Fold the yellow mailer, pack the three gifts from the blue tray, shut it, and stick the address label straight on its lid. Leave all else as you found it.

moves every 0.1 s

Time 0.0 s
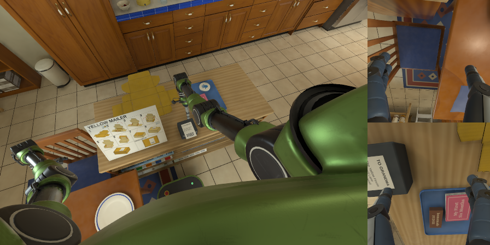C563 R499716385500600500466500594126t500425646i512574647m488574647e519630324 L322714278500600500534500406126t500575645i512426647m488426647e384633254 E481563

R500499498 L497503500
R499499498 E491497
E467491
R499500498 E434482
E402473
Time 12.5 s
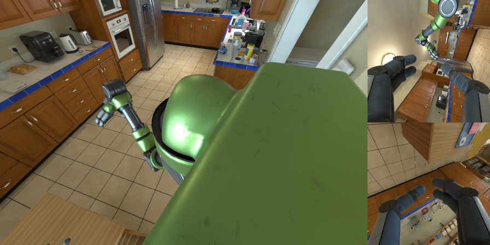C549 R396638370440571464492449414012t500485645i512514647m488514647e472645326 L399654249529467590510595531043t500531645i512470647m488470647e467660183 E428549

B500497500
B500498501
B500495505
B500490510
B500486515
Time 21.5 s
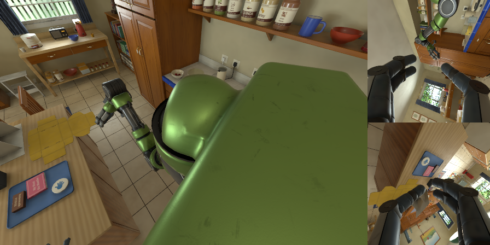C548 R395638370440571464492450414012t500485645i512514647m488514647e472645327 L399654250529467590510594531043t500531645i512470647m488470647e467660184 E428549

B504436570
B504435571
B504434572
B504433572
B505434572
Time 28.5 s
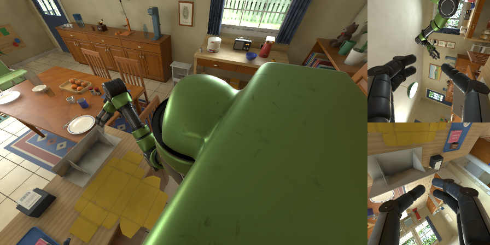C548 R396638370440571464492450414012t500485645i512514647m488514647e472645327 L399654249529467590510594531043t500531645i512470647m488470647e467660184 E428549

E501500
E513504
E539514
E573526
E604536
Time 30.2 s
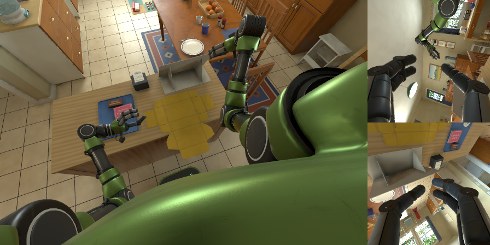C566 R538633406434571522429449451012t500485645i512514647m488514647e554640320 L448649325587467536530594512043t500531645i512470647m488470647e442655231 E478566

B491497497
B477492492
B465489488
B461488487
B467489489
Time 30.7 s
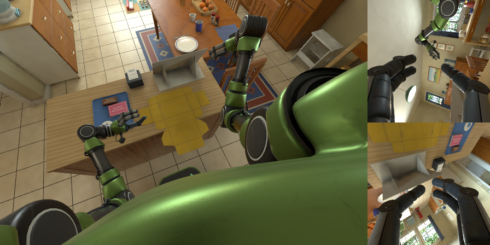C566 R539633405434571522429450451012t500485645i512514647m488514647e555640318 L449649324587467536530594512043t500531645i512470647m488470647e444655229 E478566

B482494494
hold
hold
hold
hold
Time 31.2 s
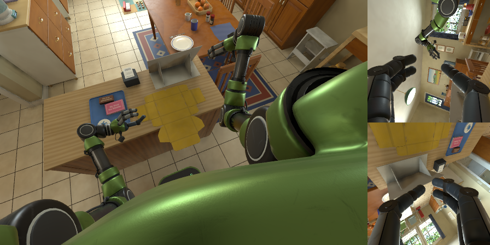C566 R538634406434572522429449451012t500485645i512514647m488514647e555640319 L448649325587467536531594512043t500531645i512470647m488470647e443655230 E478566

hold
hold
hold
hold
hold
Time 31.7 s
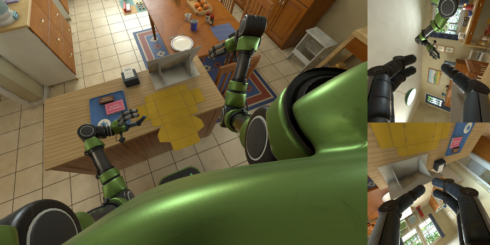C566 R538633407433571523429449451012t500485645i512514647m488514647e553640321 L448649326587467536530595513043t500531645i512470647m488470647e441655232 E478566

hold
hold
hold
R502498496 L502499496
R501501497 L501502498
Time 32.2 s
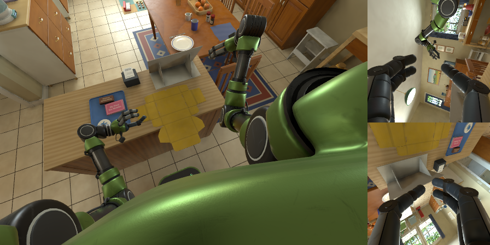C566 R538633406434571522429449451012t500485645i512514647m488514647e554640319 L449649325587467536530594512043t500531645i512470647m488470647e442655231 E478566

R500506499e499506501 L500506499e499507502
R498512500e500512502 L499512500e499513502
R498518500e500518502 L499517500e499519501
R499521499e500522501 L499521499e499522501
R500525498e500525499 L500525498e499524501
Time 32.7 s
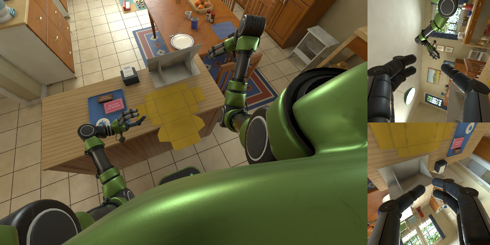C566 R538634406434571522429449451012t500485645i512514647m488514647e554640319 L448649325587467536530594512043t500531645i512470647m488470647e442655231 E478566

R501529498e500527498 L500530498e500525501
R501529498e500527498 L500530498e499525501
R500527498e500526499 L500528499e499525501
R499525499e500525500 L500525499e499525501
R499524499e500525501 L500525499e499525501
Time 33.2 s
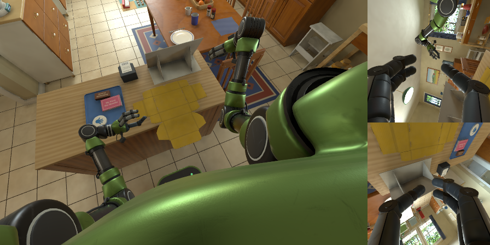C566 R538635406434571522429449451012t500485645i512514647m488514647e554641319 L448651326587467536530594512043t500531645i512470647m488470647e442655231 E478566

R500525499e500525501 L500525499e499525501
R500524498e500525501 L500524498e499525501
R500525498e500525500 L500525498e499525501
R500524498e500525501 L500524498e499525501
R500523499e500525502 L499524499e499525501
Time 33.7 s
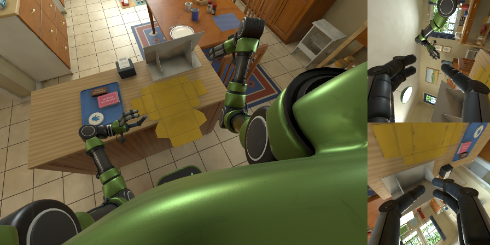C566 R538635406434571522429449451012t500485645i512514647m488514647e554641319 L448651325587467536530594512043t500531645i512470647m488470647e442655231 E478566

R500524499e500525501 L499525499e499526501
R500524499e500525501 L499525499e499526501
R500526499e500526500 L500526499e499526501
R500525499e500525501 L500525499e499526501
R499525498e500526500 L500525499e499526501
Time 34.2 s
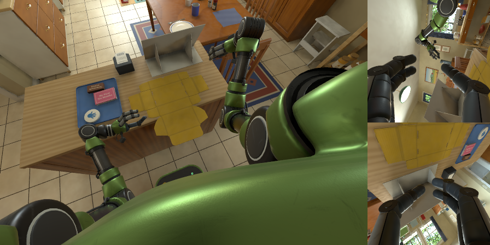C566 R538635407434571522429449451012t500485645i512514647m488514647e554641319 L448651325587467536530594512043t500531645i512470647m488470647e442655231 E478566

R499524498e500525501 L500524499e499526501
R499524498e500525501 L500525499e500526501
R500525499e500525501 L500525498e500526501
R500525499e500525501 L500525498e500526501
R500524499e500525501 L500525499e500526501
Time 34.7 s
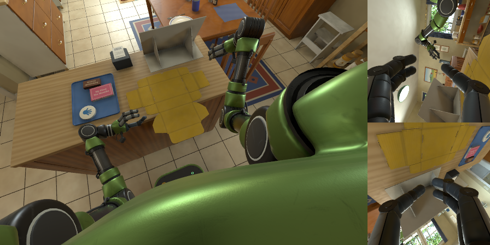C566 R538635406434571522429449451012t500485645i512514647m488514647e554641319 L448651325587467536530594512043t500531645i512470647m488470647e442655231 E478566

R500524499e500525501 L500525499e499526501
R500524499e500525501 L500525499e499526501
R500525499e500526500 L500525499e499526501
R500525499e500526501 L500525499e499526501
R500525498e500526501 L500525499e499526501
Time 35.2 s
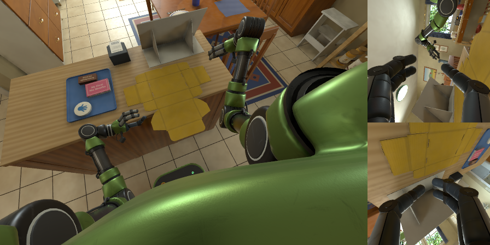C566 R538635407434571522429449451012t500485645i512514647m488514647e554640319 L448650326587467536530594512043t500531645i512470647m488470647e442655231 E478566

R500523498e500525502 L500523499e499526501
R500520499e500524503 L500520499e499526501
R500515499e500519504 L500516499e499521501
R500510499e500513503 L499511499e499514501
hold
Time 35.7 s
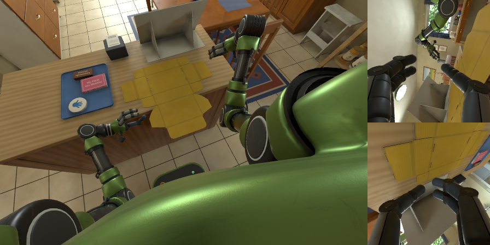C566 R538633406434571522429449451012t500485645i512514647m488514647e554640320 L448649326587467536530594512043t500531645i512470647m488470647e442655231 E478566

hold
L500500498
hold
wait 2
E501498
E509484
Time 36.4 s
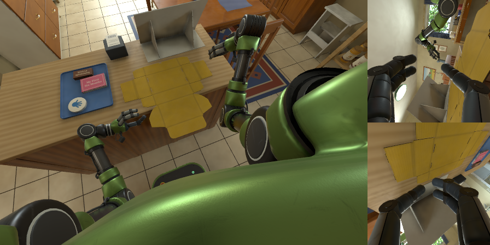C566 R538633406434571522429449451012t500485645i512514647m488514647e554640320 L448649325587467536530594512043t500531645i512470647m488470647e442655231 E478566

E522462
E531446
E529449
hold
hold
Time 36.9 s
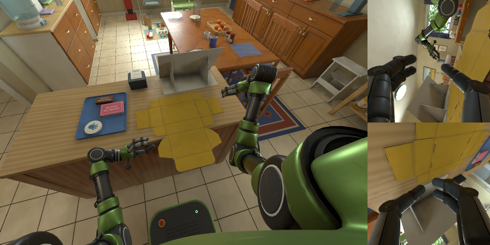C553 R559636397437571530424449460012t500485645i512514647m488514647e564643309 L460652328591467525532594508043t500531645i512470647m488470647e442659235 E485553

hold
hold
R499499499
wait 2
R500516500493500501500 L500516500
R501532501486499503500 L500533501
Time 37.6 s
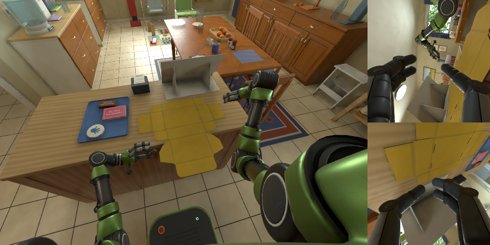C552 R560638397437572530423448462012t500485645i512514647m488514647e565643309 L461654328591467524532594508043t500531645i512470647m488470647e442659236 E486552

R501545502480499504500 L501545501
R501548503479499504500 L501548501500501500500
R500549502479499503500 L501548501
R500545502480498503500 L500545500
R500531500486499502500 L500531500
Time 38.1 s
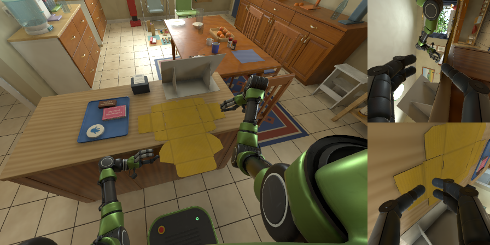C552 R561659397432573506427435478012t500485645i512514647m488514647e566640313 L461674329591467523533594508043t500531645i512470647m488470647e441659238 E486552

L500516499
hold
hold
hold
hold
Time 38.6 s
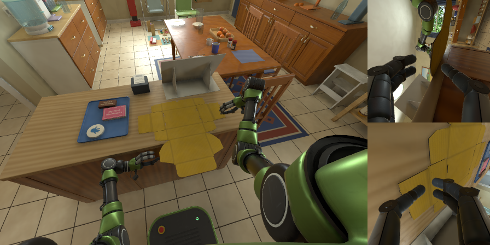C552 R561663397432573501428433482012t500485645i512514647m488514647e566639315 L461678329592467523532594508043t500531645i512470647m488470647e440659239 E486552

hold
R500499500 L500499499
R501499500 L500498499
R501498500
L500498499
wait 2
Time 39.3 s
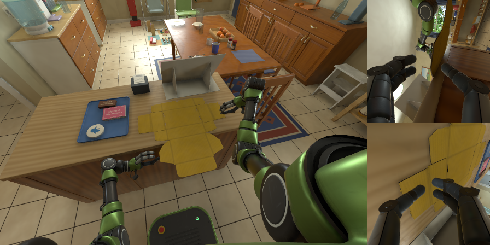C552 R561662398432573501428433482012t500485645i512514647m488514647e566639315 L461678329592467523532594508043t500531645i512470647m488470647e440659239 E486552

hold
L512500502t500499500i500501500m500501500
L525500505t500494499i500505499m500505499
L534500507t500498500i500502500m500502500
L536499507t500493498i500506499m500506499
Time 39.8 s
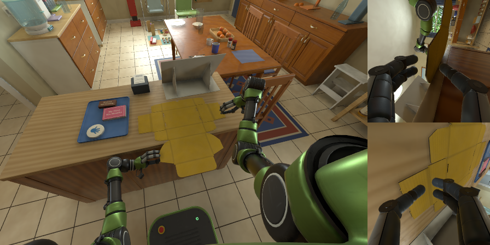C552 R561662398432573501428433482012t500485645i512514647m488514647e566639315 L470678331592467523532594508037t500527645i512473646m488473646e441659238 E486552

L535499507t500501501i500500501m500500501
L535499507
L535499508t500503501
L533499507i500499500m500499500
L523499505
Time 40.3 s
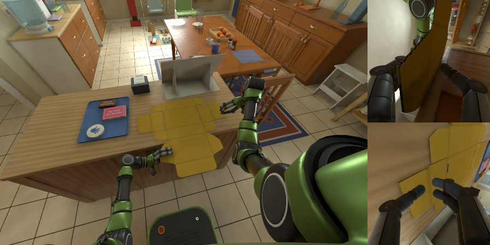C552 R561662398432573501428433482012t500485645i512514647m488514647e566639315 L485678335592467523532594508038t500528646i512473647m488473647e443659238 E486552

hold
hold
L500500499
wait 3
Lt500495500i500505500m500501500
hold
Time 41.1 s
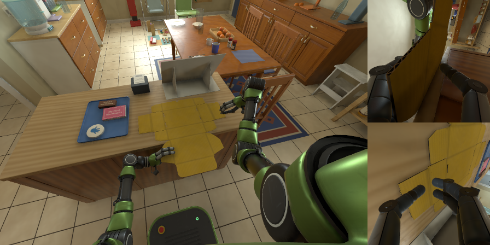C552 R561662398432573501428433482012t500485645i512514647m488514647e566639315 L487678335592467523532594508037t500527646i512474647m488473647e443659238 E486552

Lt500495500i500506500
Lt500495500i500506500
Lt500495500i500500499
Lt500495500i500498500
Lt500495500
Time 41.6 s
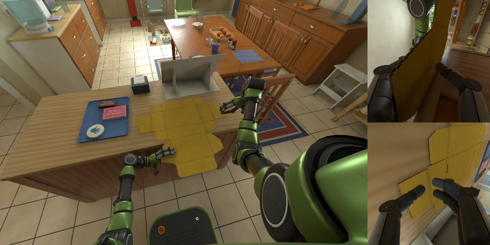C552 R561662398432573501428433482012t500485645i512514647m488514647e566639315 L487678335592467523532594508026t500519645i512479646m488474647e443659238 E486552

Lt500495500i500499500
Lt500495500
Lt500495500
Lt500495500
Lt500495500
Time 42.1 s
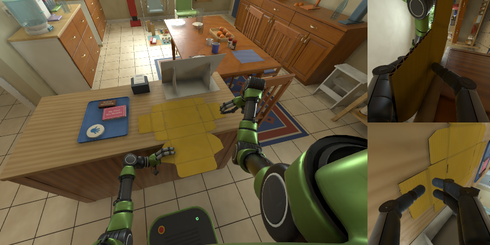C552 R561662398432573501428433482012t500485645i512514647m488514647e566639315 L487678335592467523532594508019t500511646i512478646m488474647e443659238 E486552

Lt500495500
Lt500499500m500501500
Lt500491495i500508498m500509498
Lt500482490i500516495m500516495
Lt500478486i500519493m500520493
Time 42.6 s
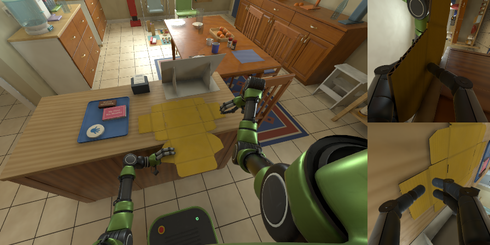C552 R561662398432573501428433482012t500485645i512514647m488514647e566639315 L487678335592467523532594508002t500502642i512484645m488482645e443659238 E486552

Lt500485490m500513495
Lt500485491i500516494m500511496
Lt500485492
Lm500511496
Lm500512496
hold
hold
Lt500484491i500517493m500513495
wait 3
L501499493
